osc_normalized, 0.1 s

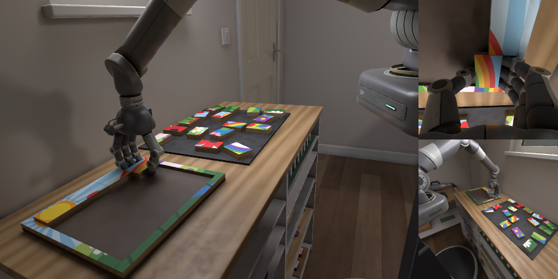R 728 -105 34, 3 -1 -100, 90 -44 4, 48, tips 0 -38 175, 30 33 178, 0 34 178, -30 34 178. Base. Camera 448 625 385, 10 -93 -36, -99 -7 -8

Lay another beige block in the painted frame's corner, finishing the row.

[0.000, 0.000, 0.000, -0.013, -0.015, 0.000, 0.56, 0.000, -0.081, 0.025, 0.000, 0.038, 0.013, 0.000, 0.044, 0.012, 0.000, 0.037, 0.012, 0.000, 0.000, 0.000]
